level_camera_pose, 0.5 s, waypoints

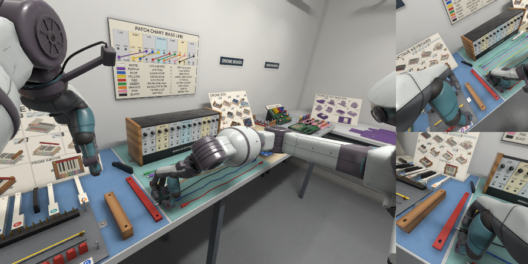R -96 451 474, -22 94 -26, -70 4 71, 11, tips 24 35 133, 26 78 135, 9 54 88. L -213 215 339, 25 96 -9, 49 -21 -84, 41, tips 22 -13 152, 25 -93 138, 8 -54 93. Base. Camera 450, 3 36 93, 100 -7 0
R476613368478594474430504571011t500500500i500500500m500500500 L447554335525596491549479416041t500500500i500500500m500500500 B500500500

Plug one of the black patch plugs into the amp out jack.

R476613368478594474430504571008t500503500i500501500m500500504 L447554335525596491549479416015t502480481i501514498
